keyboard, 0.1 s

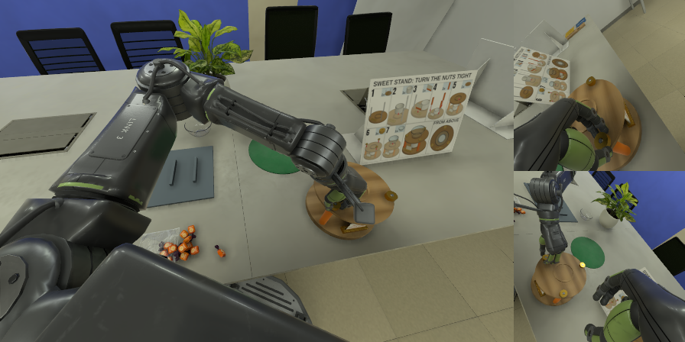R 436 162 191, 1 100 -3, -63 2 77, 36, tips 15 21 125, 23 72 125, 6 73 125, -10 40 66, -22 39 60. L 193 380 207, -1 100 -1, -95 -1 -31, 18, tips 17 -30 124, 25 -62 125, 6 -64 126, -10 -40 60, -21 -40 55. Base. Head 20 50. Camera 506, 0 77 64, 100 0 0

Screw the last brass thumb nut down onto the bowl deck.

L> w1 e8 x15
